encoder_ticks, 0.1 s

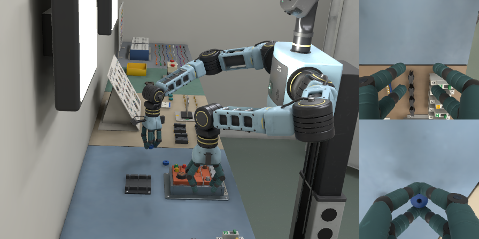R joints 72 39 -94 75 -100 72 -75, 536 -227 941, 1 0 -100, 41 -91 1, 0, tips 19 -2 130, 19 5 130, -19 3 130, -19 -3 130. L joints 108 75 -121 124 -94 76 -132, 383 293 1052, 0 0 -100, -100 1 0, 37, tips 19 27 131, 19 -26 131, -19 -27 131, -19 26 131. Torso joints 845. Base. Camera 567 1490 1722, -8 -93 -36, -100 6 6
2872,2487,975,2906,906,2863,1194,0,19,-2,130,19,5,130,-19,3,130,-19,-3,130,3276,2905,670,3463,980,2913,545,37,19,27,131,19,-26,131,-19,-27,131,-19,26,131,845,0,0,2048

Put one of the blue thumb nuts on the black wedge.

2928,2515,962,3011,927,2908,1162,0,19,9,124,19,-13,120,-19,-13,120,-19,13,121,3278,2906,671,3463,982,2916,544,37,19,27,131,19,-27,131,-19,-27,131,-19,26,131,844,0,0,2048
